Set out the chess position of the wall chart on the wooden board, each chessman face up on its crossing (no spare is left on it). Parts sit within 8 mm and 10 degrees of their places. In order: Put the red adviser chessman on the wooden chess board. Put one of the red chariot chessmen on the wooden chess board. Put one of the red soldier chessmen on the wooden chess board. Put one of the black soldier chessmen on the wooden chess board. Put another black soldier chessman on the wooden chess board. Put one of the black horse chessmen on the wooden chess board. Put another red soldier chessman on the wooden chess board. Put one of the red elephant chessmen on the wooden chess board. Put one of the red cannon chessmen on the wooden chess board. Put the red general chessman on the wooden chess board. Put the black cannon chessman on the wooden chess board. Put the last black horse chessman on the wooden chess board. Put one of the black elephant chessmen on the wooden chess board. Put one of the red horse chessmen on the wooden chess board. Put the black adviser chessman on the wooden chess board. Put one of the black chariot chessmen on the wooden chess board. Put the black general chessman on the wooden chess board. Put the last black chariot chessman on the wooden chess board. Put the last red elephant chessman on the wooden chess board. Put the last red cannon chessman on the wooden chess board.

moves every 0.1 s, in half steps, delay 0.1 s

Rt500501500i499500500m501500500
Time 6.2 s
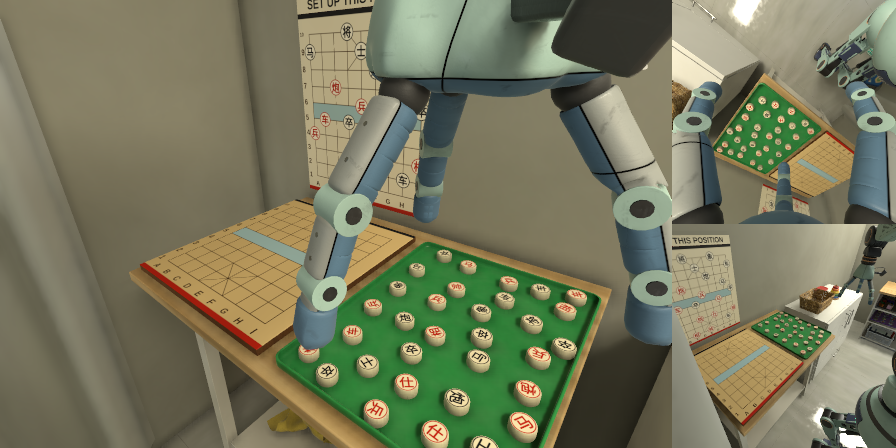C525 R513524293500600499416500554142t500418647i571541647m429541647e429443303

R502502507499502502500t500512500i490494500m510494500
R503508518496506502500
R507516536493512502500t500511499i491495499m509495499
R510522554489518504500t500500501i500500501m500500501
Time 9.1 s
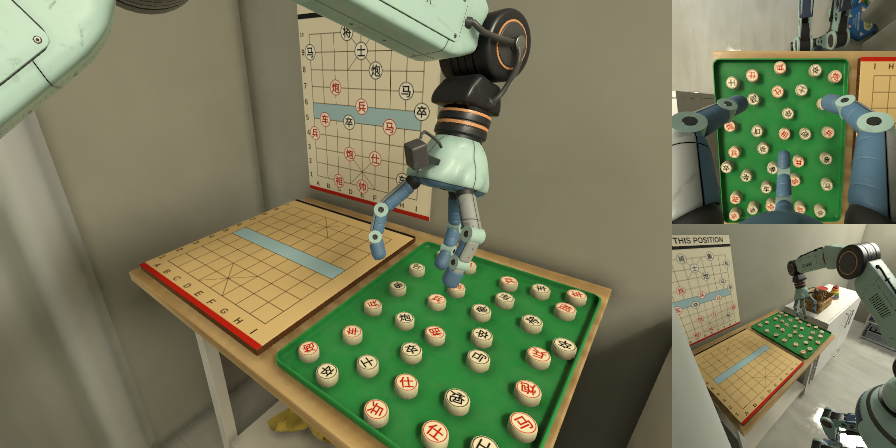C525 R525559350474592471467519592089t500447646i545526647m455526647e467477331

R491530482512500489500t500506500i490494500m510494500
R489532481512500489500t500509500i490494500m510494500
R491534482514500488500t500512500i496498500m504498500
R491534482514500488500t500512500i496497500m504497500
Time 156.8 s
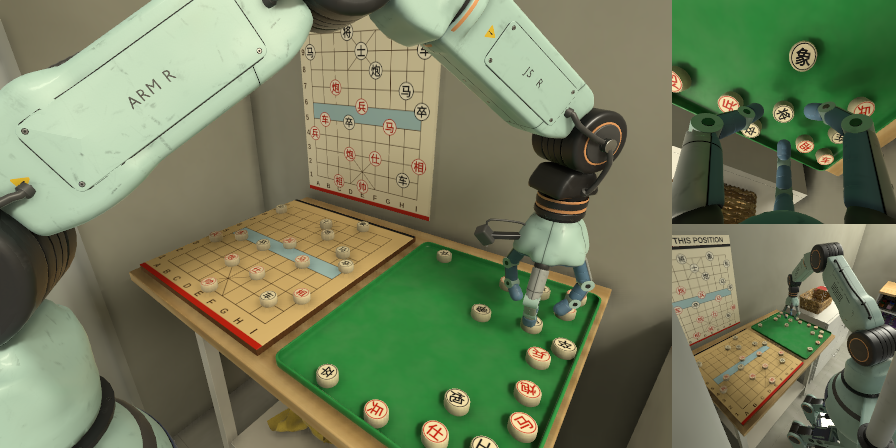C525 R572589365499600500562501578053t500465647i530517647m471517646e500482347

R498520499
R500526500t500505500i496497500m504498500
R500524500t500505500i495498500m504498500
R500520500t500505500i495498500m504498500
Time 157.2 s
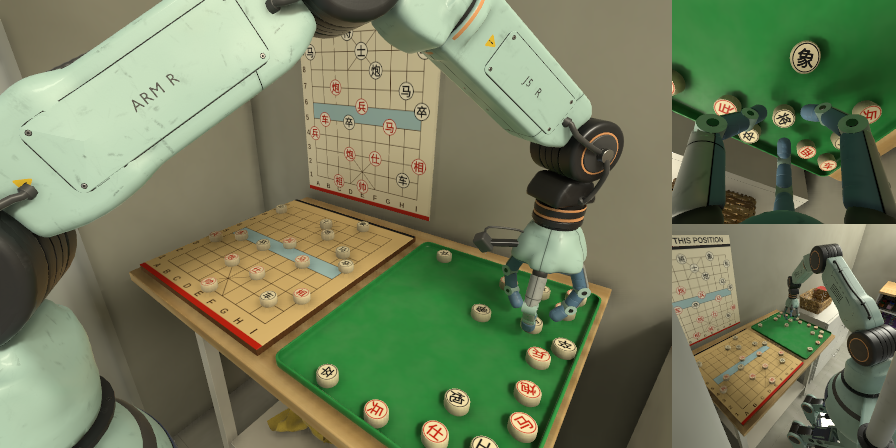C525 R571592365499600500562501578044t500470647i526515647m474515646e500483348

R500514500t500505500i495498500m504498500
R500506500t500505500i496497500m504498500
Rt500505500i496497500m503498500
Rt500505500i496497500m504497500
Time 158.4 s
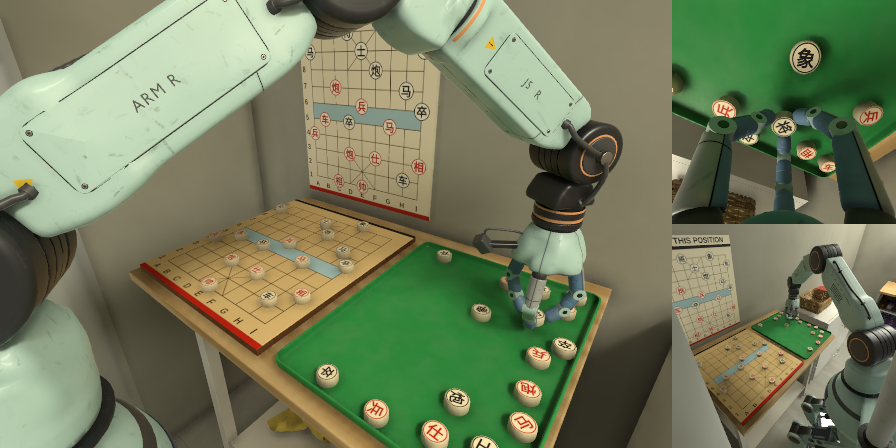C525 R571591365500600500562500578026t500480646i518510646m481511646e500483348

hold
hold
hold
R492494509501502498500
R484488520501504498500
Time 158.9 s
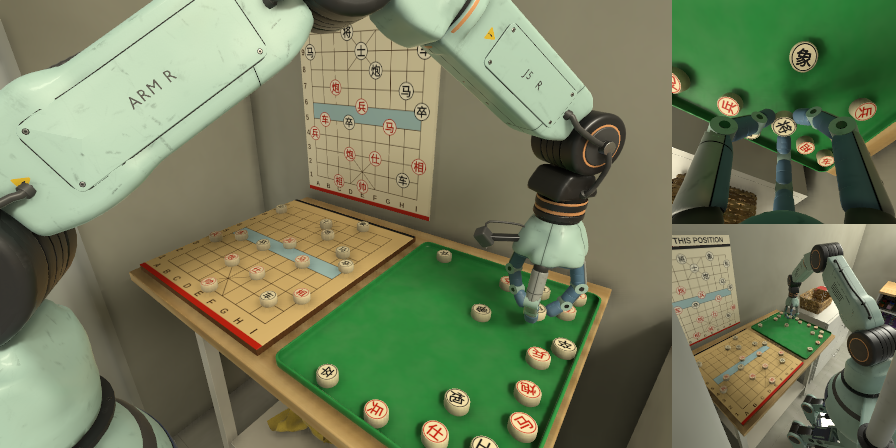C525 R571589365499600500562501578026t500480647i518510646m481511646e500482347

R473484537500508500500
R459486554499514502500
R448488571500518500500
R439490579500520500500
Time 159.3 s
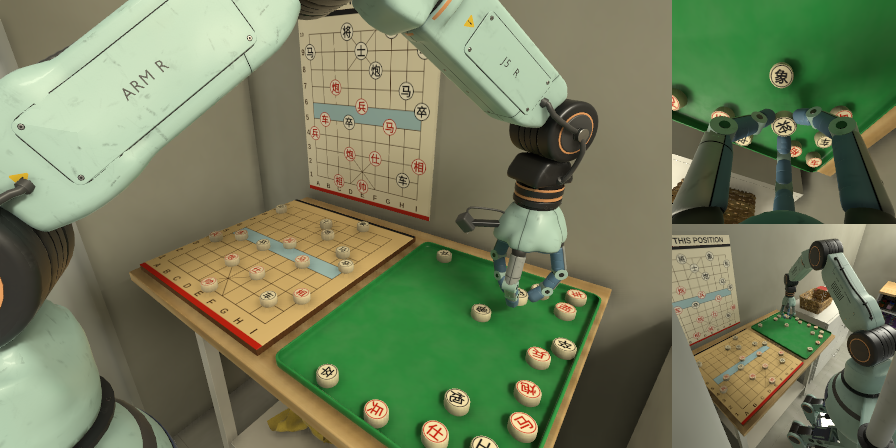C525 R566586373500600500567500574026t500480647i518510646m481511646e495478351

R433490587500522500500
R433494590500524500500
R432496591499524502500
R433498590500524503500
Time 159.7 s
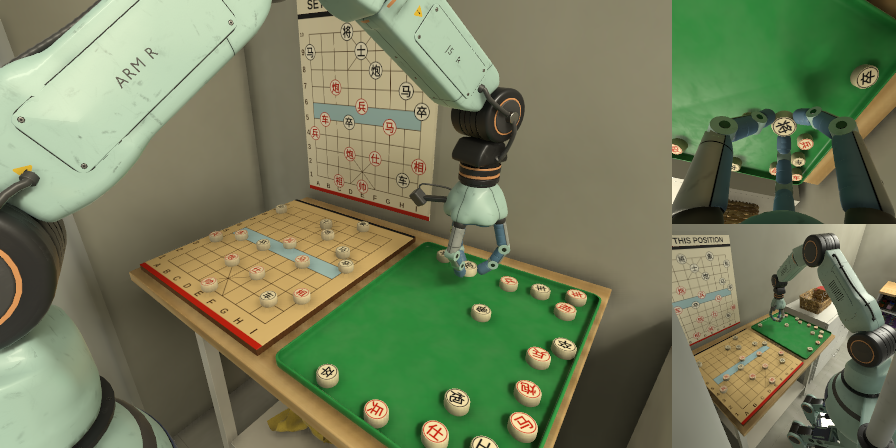C525 R552585392501600500579500562026t500480647i518510646m481511646e487474359

R429500592502524501500
R430500590500522500500
R429500592500524500500
R432500591502524501500
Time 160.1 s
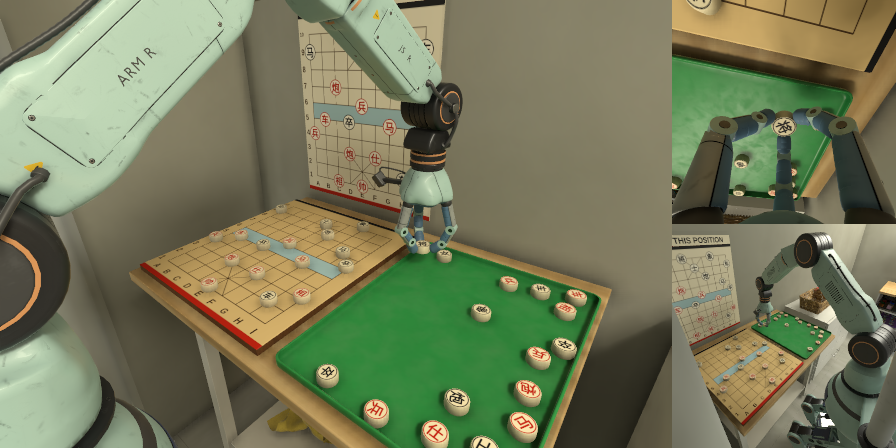C525 R537584412500600499588500547026t500480647i518510646m481511646e480474367

R433500590502524501500
R433500590500524500500
R431500593500524500500
R431502593502524501500
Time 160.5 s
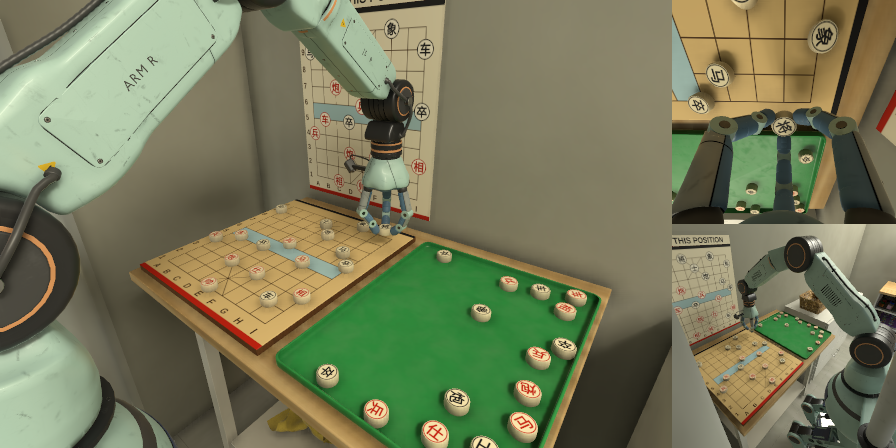C525 R522584432500600499595500530026t500480647i518510646m481511646e473477376

R430502590502524501500
R432504589502522501500
R433508590500522500500
R438510584500522500500
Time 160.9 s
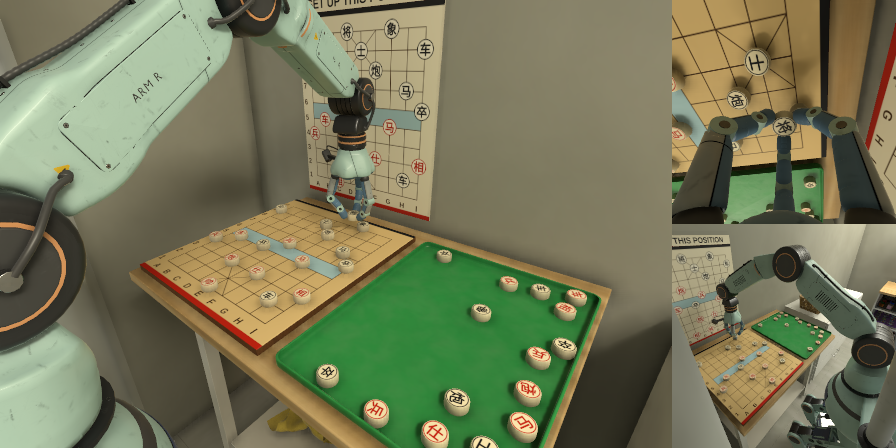C525 R507585452500600499599500512026t500480647i518510646m481511646e467483386

R445510571502518501500
R454512561503516500500
R469514542501512498500
R479516527500506500500
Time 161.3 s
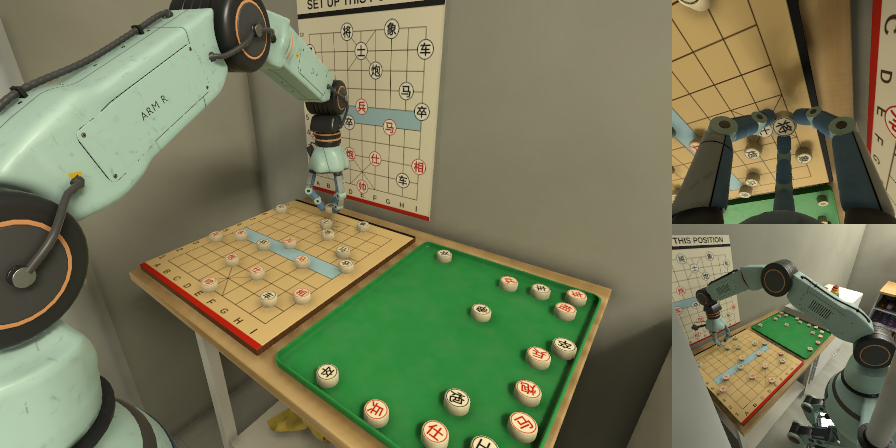C525 R495587468500600499600500498026t500480647i518510646m481511646e462494394

R492520514502502501500
R497526503
R500520500
R500514500
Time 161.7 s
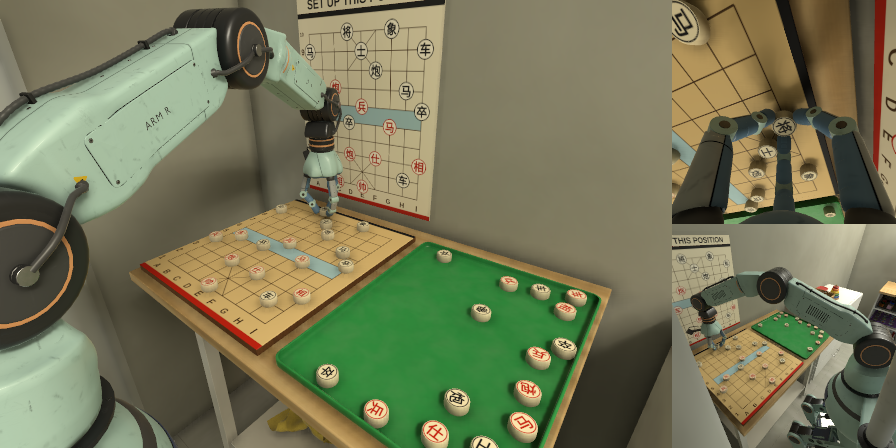C525 R492592472500600500600500495026t500480647i518510646m481511646e461498397

hold
R501502498
hold
hold
Ri497498499m504499499
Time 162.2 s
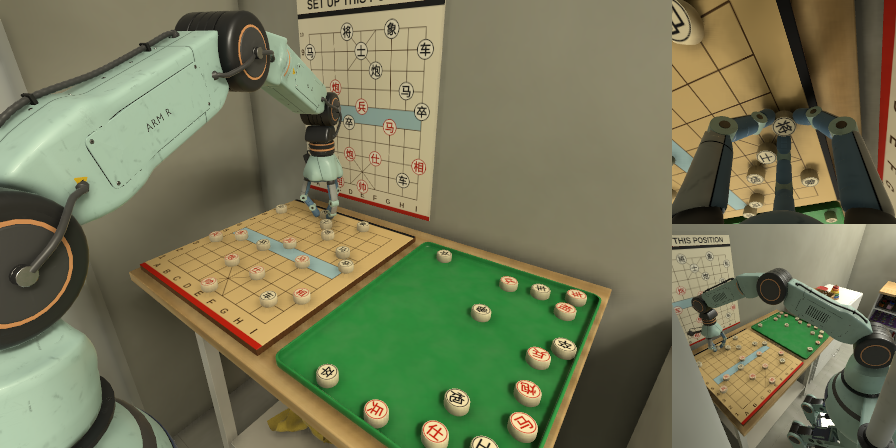C525 R492593472500600500600500495026t500480647i518510646m481511646e461499397

R500500500t500501500i499499500m501500500
Rt500499500i501501500m499500500
R500498500t500497500i503502500m497501500
R500496500t500495500i504503500m495502500
R500492500t500486500i511506500m488507500
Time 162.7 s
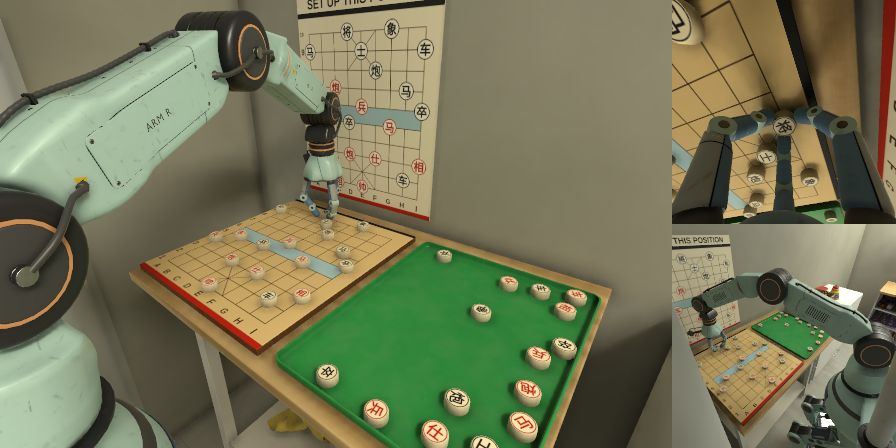C525 R492593472500600500600500495029t500478647i519511647m480512646e461499397

R500482500t500488500m492505500
R501474498t500492500i507504500
R509476492
R519484482500498500500
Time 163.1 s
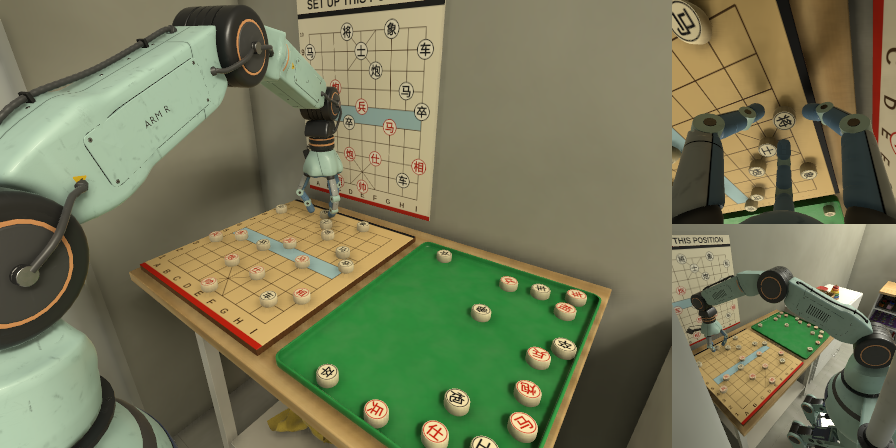C525 R492590472500600500600500495052t500466647i529516647m471517646e461497396

R536488468500496500500
R552488454500494500500
R567488439500492500500
R578490429500490500500
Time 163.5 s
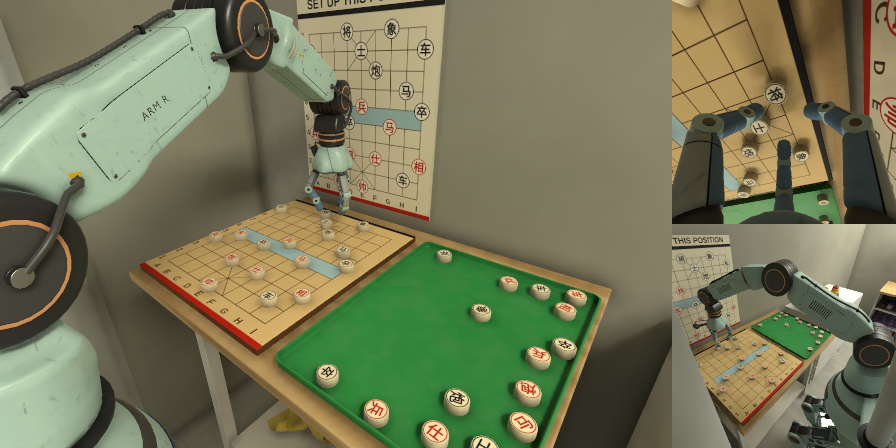C525 R499586465500600500600500498053t500465647i530517647m471517646e464492392

R585492422500488500500
R588494419498488499500
R589496418498490499500
R589500418500490500500
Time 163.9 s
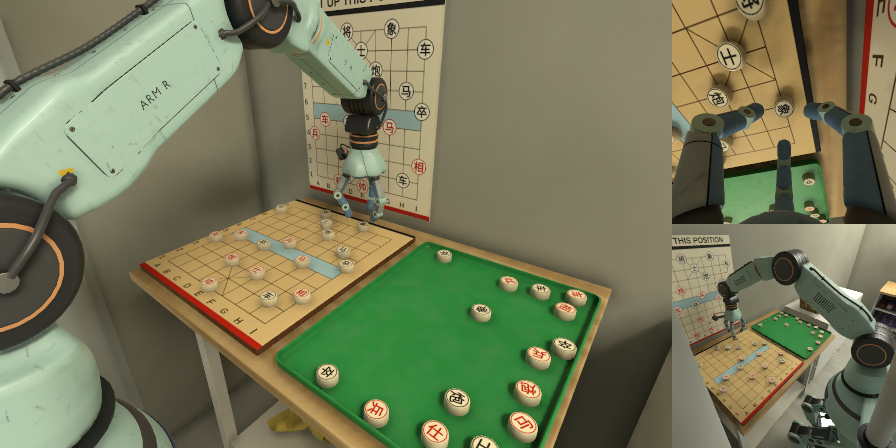C525 R517585449500600500600500506053t500465647i530517647m471517646e472485384

R589500420500488500500
R589500418498488499500
R589500418498490499500
R589500418500490500500
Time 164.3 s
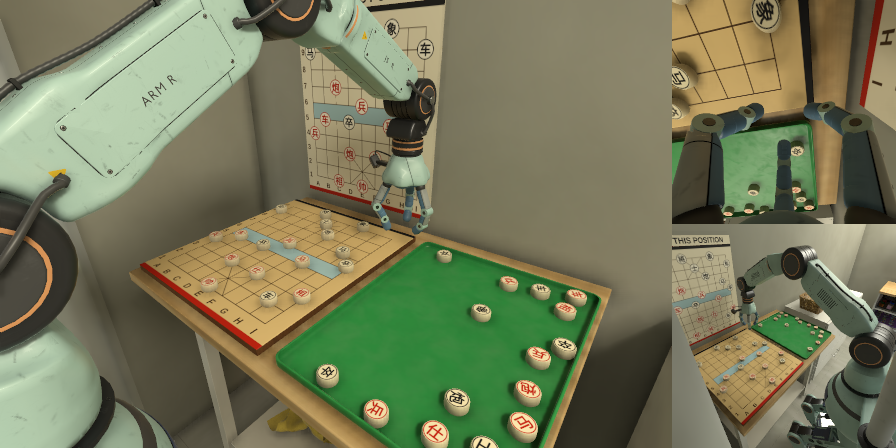C525 R536584431500600500599500514053t500465647i530517647m471517646e481484376

R591500419500490500500
R588502422498490499500
R588504419498488499500
R588504419500488500500
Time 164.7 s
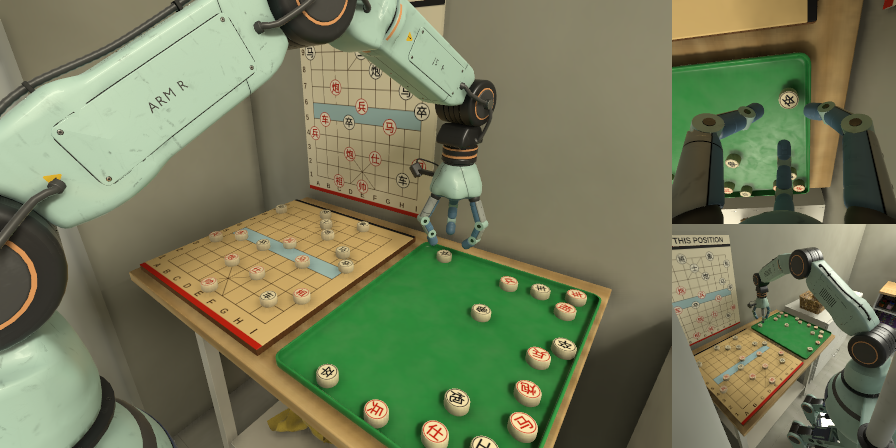C525 R556584413500600500598500522053t500465647i530517647m470517646e491486368

R587506421500490500500
R583510425500490497500
R570510435500490497500
R558510447
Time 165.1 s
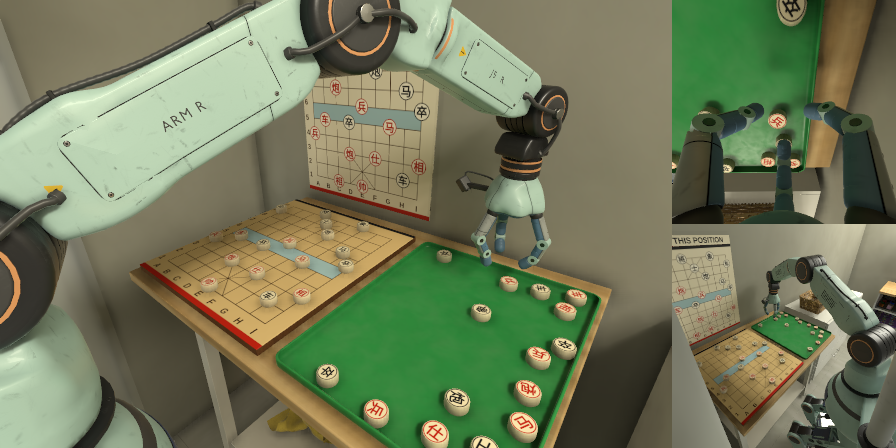C525 R575586395500600500595500530053t500465647i530517647m470517646e501494360

R543512463500496500500
R526514477500496500500
R512508489
R503502497
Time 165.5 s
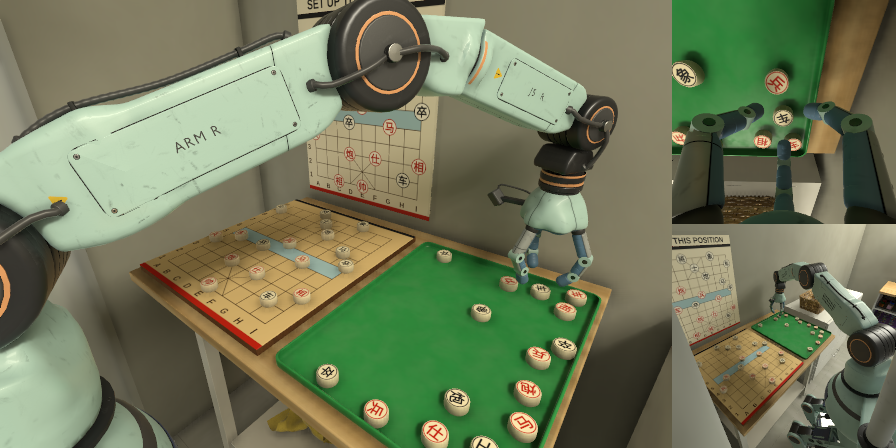C525 R584588386500600500594500534053t500465647i530517647m470517646e507502355

hold
hold
R501512498t500506500i495497500m504498500
R504522495
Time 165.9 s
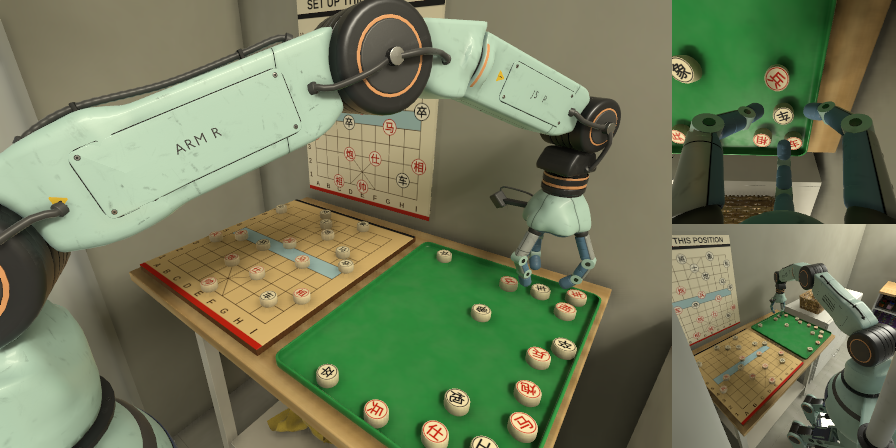C525 R585589386500600500594500534053t500466647i530517647m471517646e507502355

R503526497t500506500
R500522500t500506500i495497500m504498501
R500518500t500506500i495498500m504498501
R500514500t500506500i495497500m504497500
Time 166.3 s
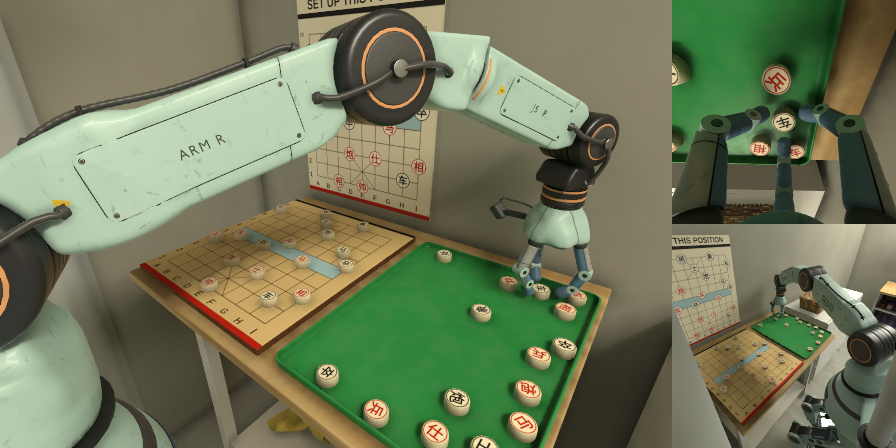C525 R585594385500600500594500534039t500474647i524514647m475515647e508505355

R500508500t500506500i495497500m505497500
Rt500506500i495497500m505497500
Rt500506500i495497500m505497500
Rt500501499i499499499m501499499
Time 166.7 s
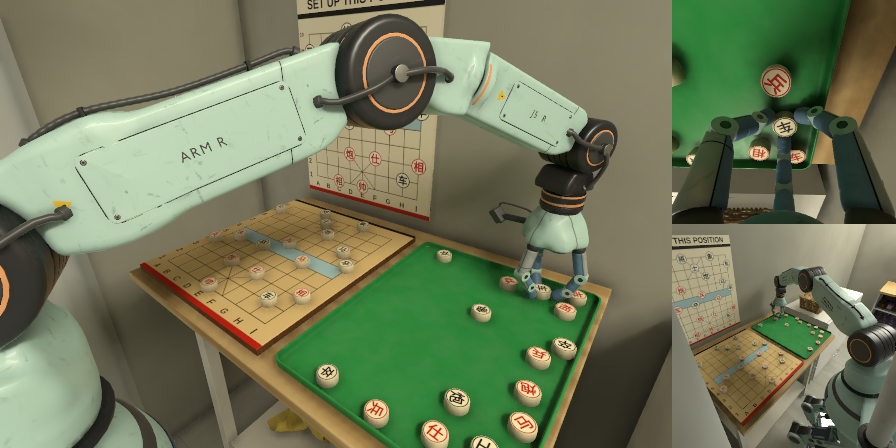C525 R585595385500600500594500534027t500481647i519511647m480512648e508506355

Rt500504498i495497497m506497497
Rt500505497i493496496m507496496
R500494500i494497497m506496497
R500484500
R500474500i494497498
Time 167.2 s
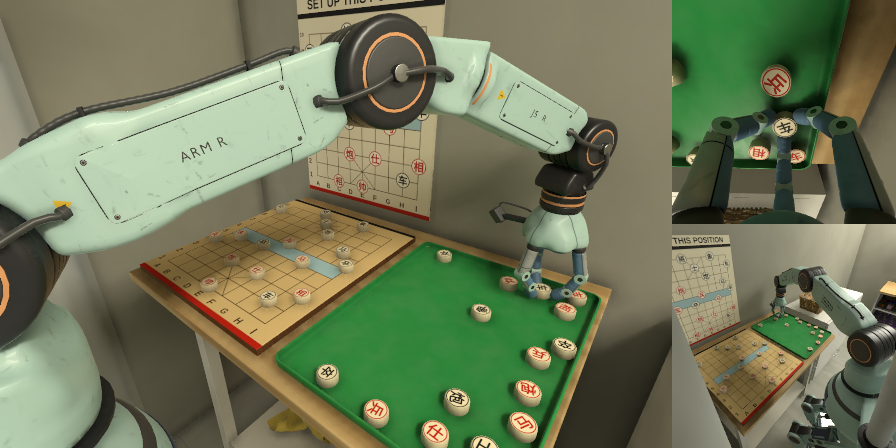C525 R585595385500600500594500534025t500481647i518510646m481511646e508505355

R500468500
R500476500
hold
hold
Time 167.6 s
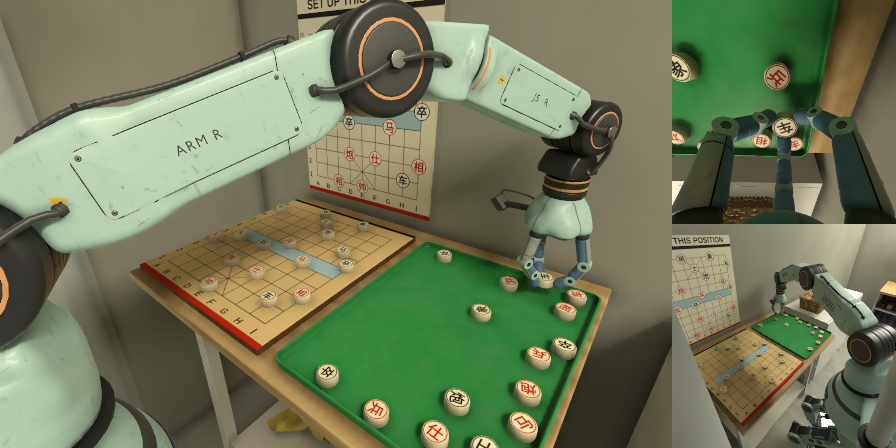C525 R585589385500600500594500534026t500481646i518510647m480511646e507503355

hold
R492494507500496500500
R480488515500490500500
R464486525500480500500
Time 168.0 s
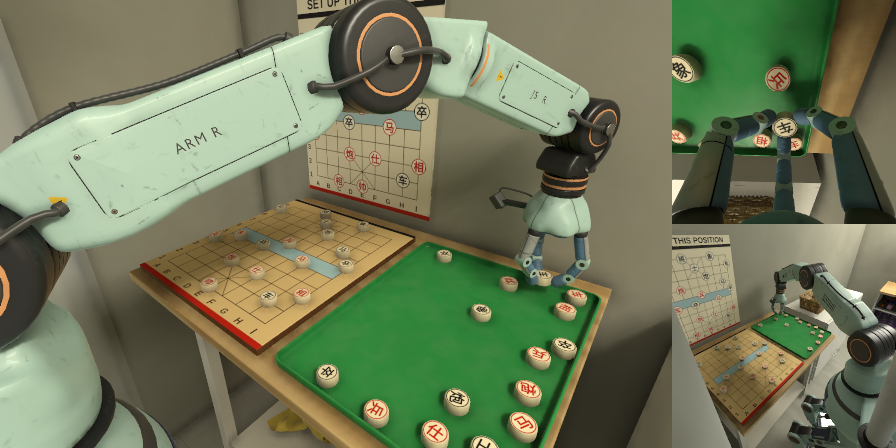C525 R584589386500600500593500536026t500481646i518510647m480511646e507502355

R448486536500472500500
R432486546500466500500
R423488554500460500500
R417490559500456500500
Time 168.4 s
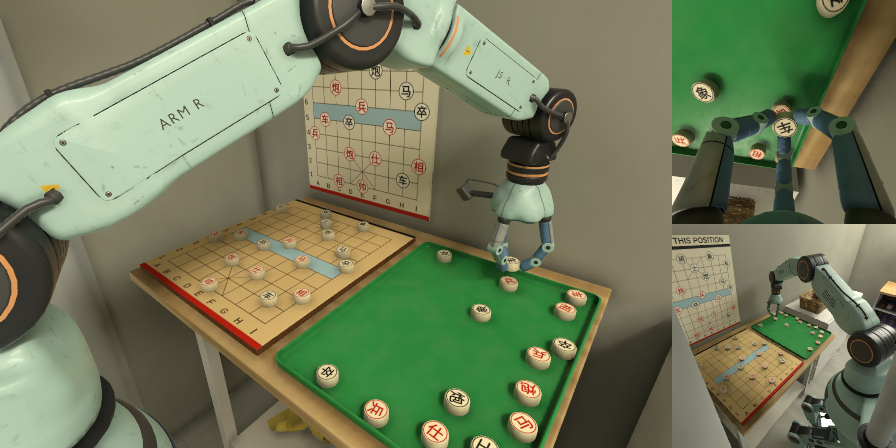C525 R572586395500600500583500556026t500481646i518510647m480511646e500492359

R412492562500454500500
R412496562500452500500
R412500562499452502500
R413502561499454502500
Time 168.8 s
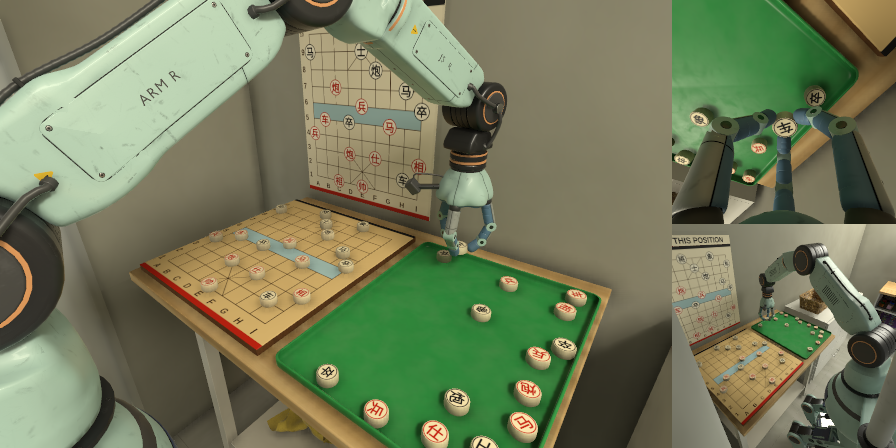C525 R553585408501600500558499581026t500481646i518510647m480511646e489482365

R414504559500456500500
R417506559502456501500
R421508557502458501500
R430510549500464500500
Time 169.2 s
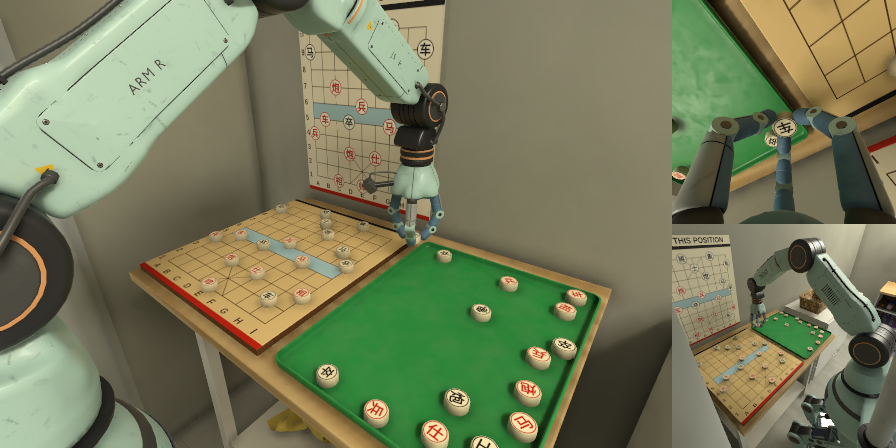C525 R534586422501600500528500596026t500481646i518510647m480511646e480478371

R441512542500468500500
R459512529500478503500
R473516517500486503500
R488522508
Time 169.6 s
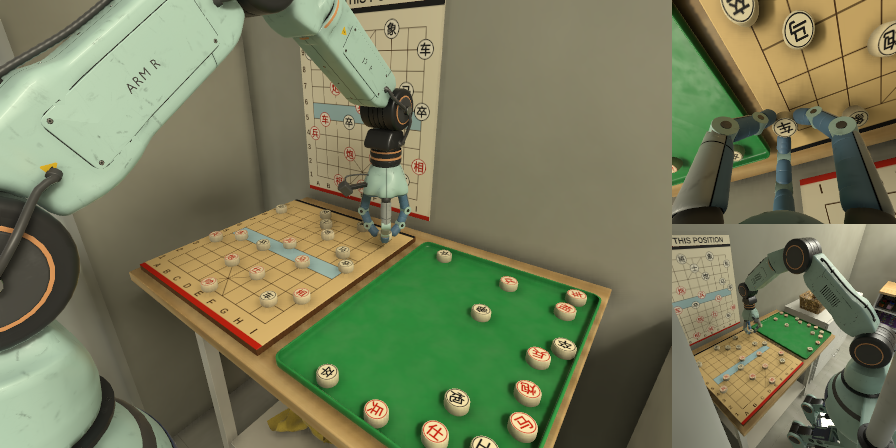C525 R523588430500600500507500600026t500481646i518510647m480511646e475477375

R497526503
R500522500
R500514500
hold
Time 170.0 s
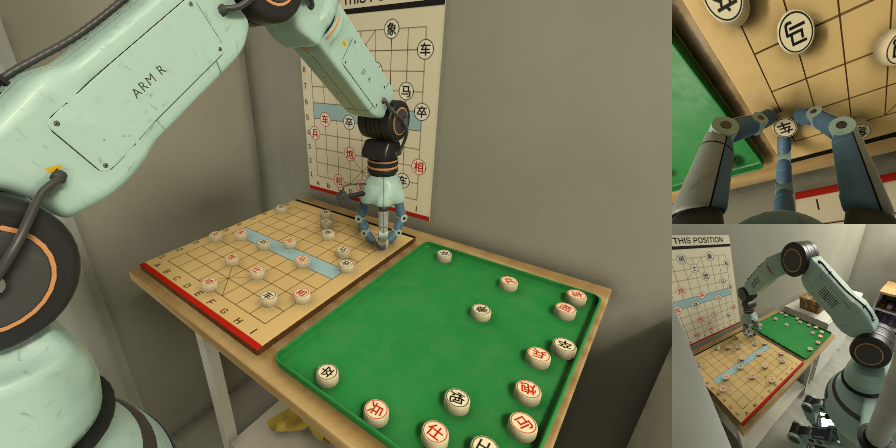C525 R522593430500600500506500600026t500481646i518510647m480511646e475480377

hold
Rt500503499i495498498m504498499
R501500498t500501500i498499500m502499500
R500498500t500499500i501501500m499501500
Rt500497500i503501500m497501500
R500496500t500495500i504502500m496502500
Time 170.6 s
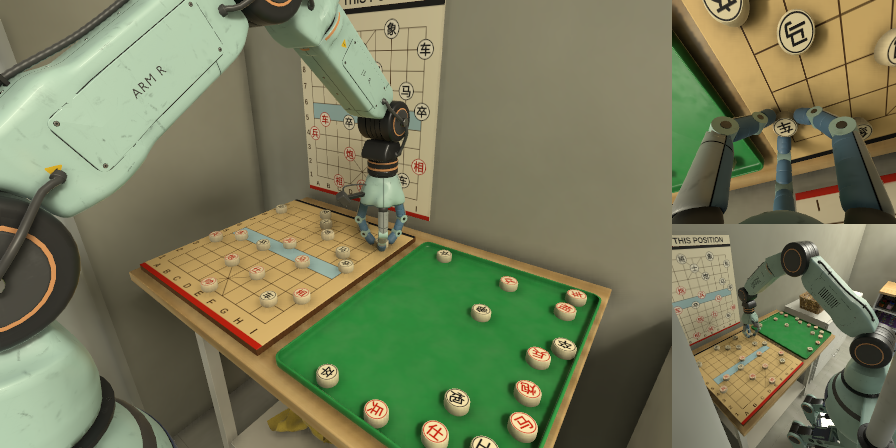C525 R522593430500600500506500600028t500480647i519511647m479512647e475480377

R500490500t500485500i512507500m488507500
R500482500t500487500i510506500m492505500
R503476500i507504500
R511478493
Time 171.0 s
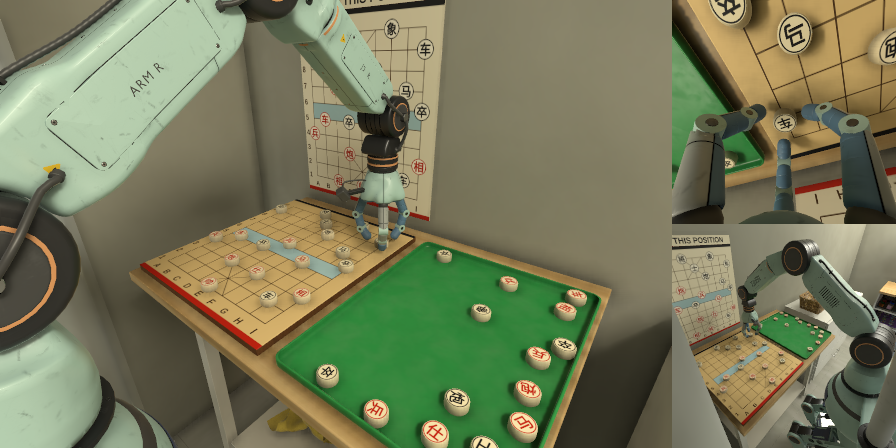C525 R522590430500600500506500600051t500467647i529516647m470517647e475479377

R519484482500502500500
R538486466500506500500
R554488451500508500500
R569490440500510500500
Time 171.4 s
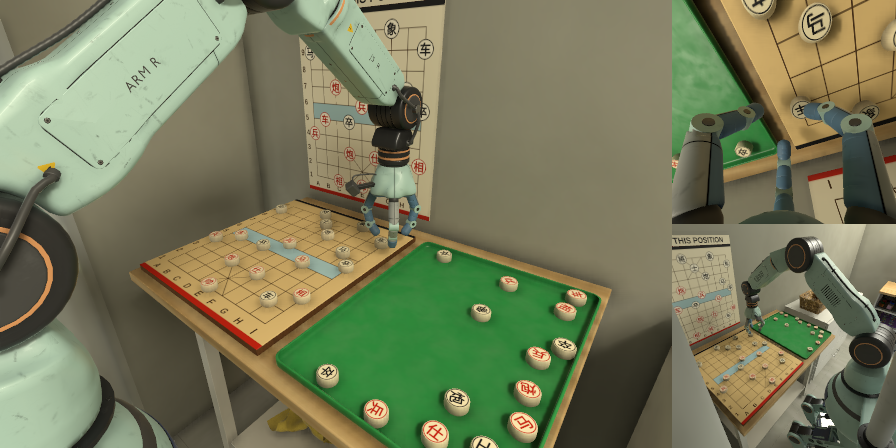C525 R528587425500600500509500600053t500465647i530517647m470518647e476477374

R581492431500512500500
R588492425498512499500
R592494420498512499500
R592498417500514500500
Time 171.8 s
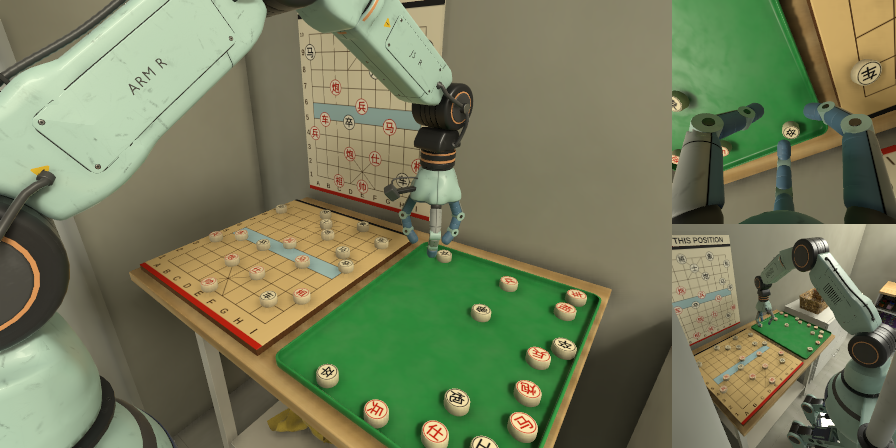C525 R546585410500600500517500599053t500465647i530517647m470518647e484477367

R592500417500514500500
R592502420500512497500
R592506420498512499500
R591508422500514500500
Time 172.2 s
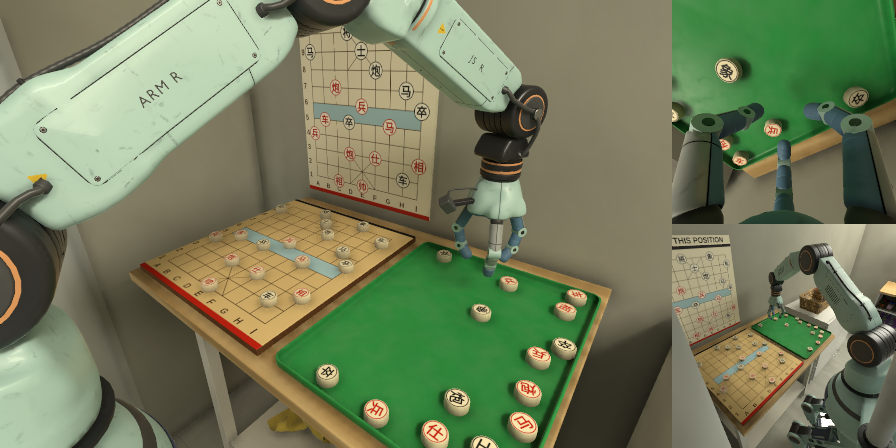C525 R566585391500600500527500596053t500465647i530517647m470518647e494482359

R583508428501512498500
R573510435500510497500
R561512446498508499500
R543514463498506499500
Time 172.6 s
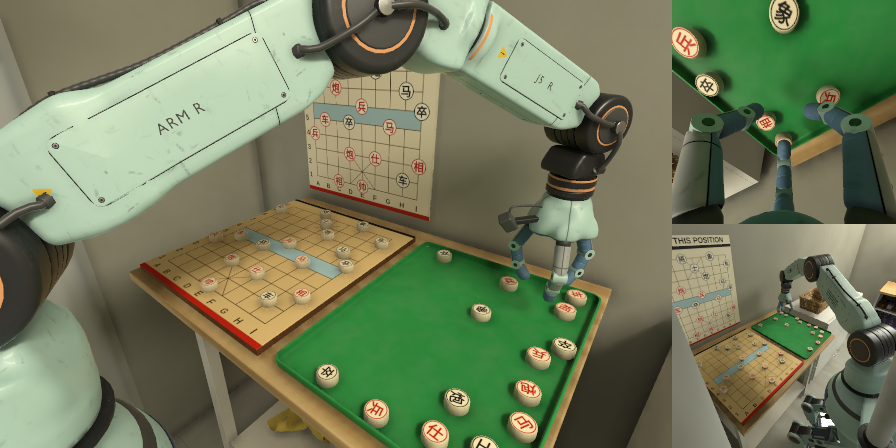C525 R583587376500600500535500594053t500465647i530517647m470518647e504493352

R526514477500504500500
R513506490
hold
hold
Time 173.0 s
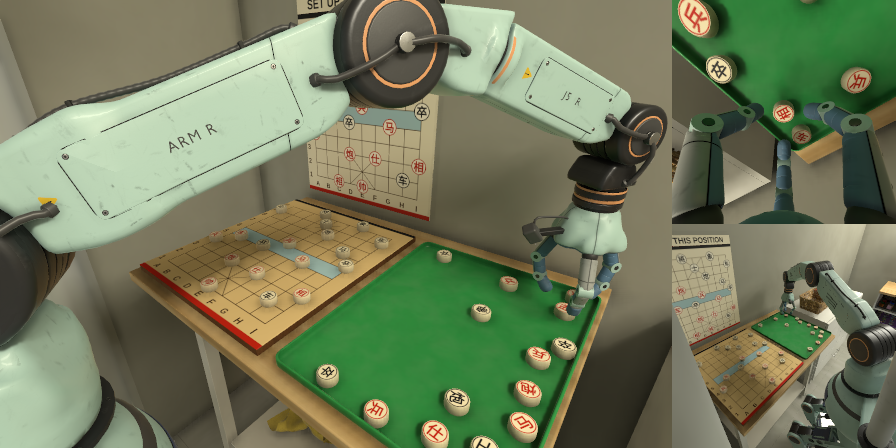C525 R588589372500600500537500593053t500465647i530517647m470518647e509500348

hold
R499512502t500505500i495497500m505497500
R497522500
R498526499t500505500i495497500
R500524500t500505500i495497500m505497500
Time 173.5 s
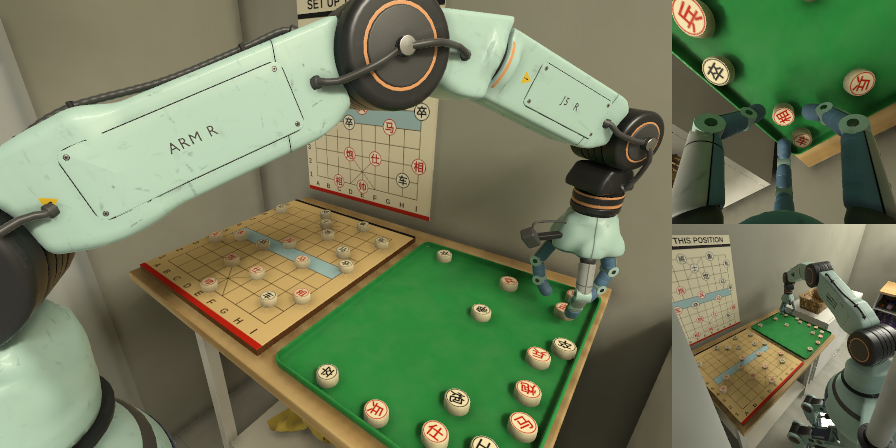C525 R588591372500600500537500593046t500469647i527515647m473516647e509500349

R500520500t500505500i495497500m505497500
R500512500t500505500i495497500m505497500
R500506500t500505500i495497500m505497500
Rt500505500i495497500m505497500
